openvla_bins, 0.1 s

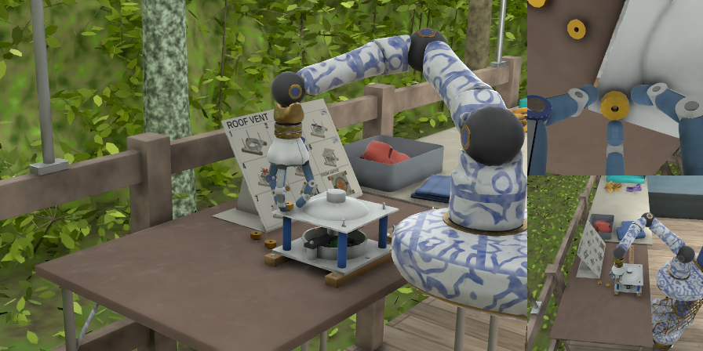R 53 58 1710, 0 96 27, 65 21 -73, 38, tips 0 -27 147, 23 13 146, -23 14 146. Base. Camera 665, 0 -96 -27

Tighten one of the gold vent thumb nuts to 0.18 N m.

128 128 128 128 127 128 68 128 128 128 128 128 128 128 128 128 128 128 128
